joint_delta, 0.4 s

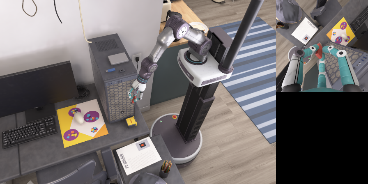R joints -14 42 106 9 86, 510 114 542, 40 10 -91, 30 -95 3, 13, tips 0 -16 123, 7 4 120, -13 8 123. Torso joints 932. Camera 808 846 1584, -25 -57 -78, -93 36 4

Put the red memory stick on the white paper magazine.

R443661466342414487t500506498i500500500m505497498
